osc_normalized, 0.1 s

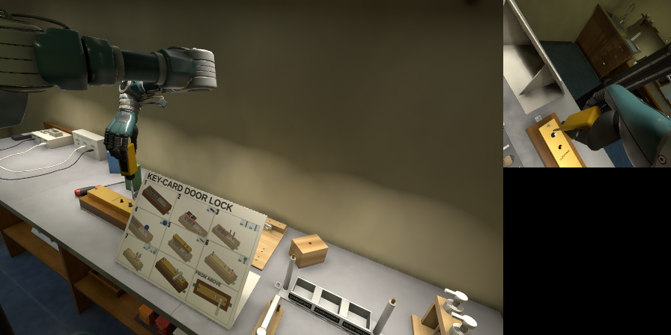R 352 -50 285, 0 5 -100, -91 -41 -1, 35, tips 21 20 125, 19 71 126, 4 69 126, -13 67 121, -28 65 109. Base. Camera -179 -702 637, 84 33 -42, 41 -91 11

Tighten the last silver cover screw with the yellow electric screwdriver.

[0.007, 0.147, 0.011, 0.007, 0.004, -0.090, 0.59, 0.000, 0.000, 0.000, 0.000, 0.000, 0.000, 0.000, 0.000, 0.000, 0.000, 0.000, 0.000, 0.000, 0.000, 0.000, 0.000, 0.000, 0.000]
